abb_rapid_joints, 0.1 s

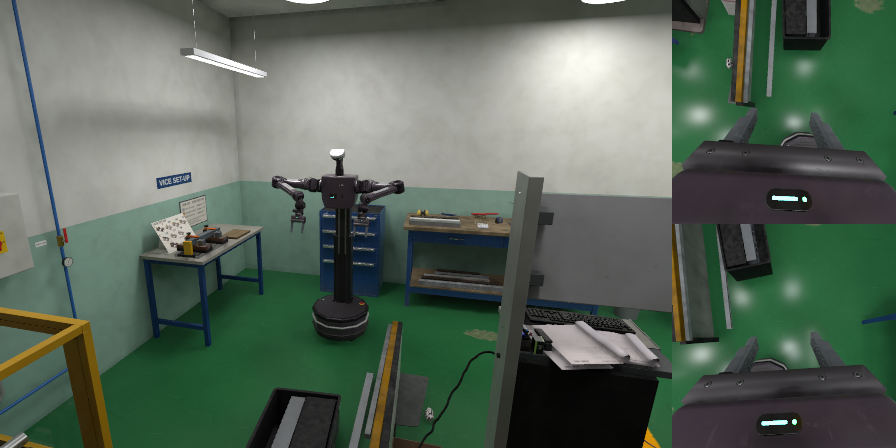R joints 111 67 -124 131 -60 -26 -31, 445 -250 279, 44 -1 -90, -3 -100 0, 75. L joints 108 69 -121 130 -60 -25 -36, 447 249 280, 43 -1 -90, -1 -100 0, 76. Torso joints 884. Base. Camera 3062 705 1052, -94 -23 -25, -24 97 0
T_ROB_R: MoveAbsJ [110.9,67.2,-124.0,130.7,-60.2,-26.5,-31.5], vmax, fine, tool0;
T_ROB_R: g_MoveTo 75.4;
T_ROB_L: MoveAbsJ [108.5,68.8,-120.9,129.8,-60.3,-24.9,-35.7], vmax, fine, tool0;
T_ROB_L: g_MoveTo 75.5;
Set_torso [884.3];
Set_base [0.0,0.0,0.0];

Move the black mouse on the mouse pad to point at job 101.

T_ROB_R: MoveAbsJ [110.9,67.1,-124.0,130.6,-60.2,-26.5,-31.4], vmax, fine, tool0;
T_ROB_L: MoveAbsJ [108.5,68.9,-120.9,129.8,-60.3,-24.8,-35.8], vmax, fine, tool0;
Set_base [-1.0,37.8,0.0];
